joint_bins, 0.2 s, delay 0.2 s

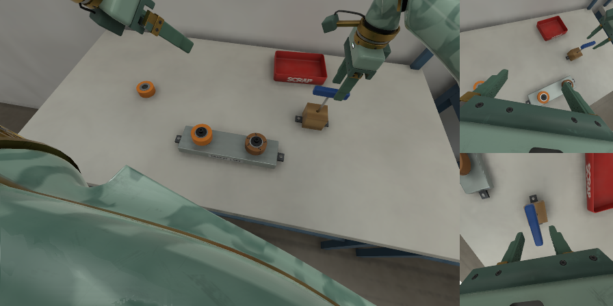R joints 90 2 -77 50 -142 117 81, 591 -32 988, -2 1 -100, 96 29 -1, 51. L joints 14 77 20 142 113 -99 -117, 399 314 1129, 60 -23 -77, -31 -95 4, 110. Torso joints 331. Base. Camera 125 31 1348, 41 22 -88, 47 -88 0

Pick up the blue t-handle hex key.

123 127 122 123 136 115 131 76 128 128 128 128 128 128 128 255 128 128 128 128
